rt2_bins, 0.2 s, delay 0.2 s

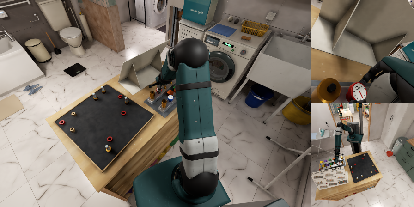R 640 -84 83, 0 0 -100, 99 -17 0, 21, tips 16 21 124, 16 71 125, 7 45 63. Base. Head -18 52. Camera 11 150 778, 59 -19 -79, -31 -95 0

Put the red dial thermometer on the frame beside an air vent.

0 128 128 128 128 128 128 192 128 119 129 128 136 129 128 128 129 128 128 128 128 128
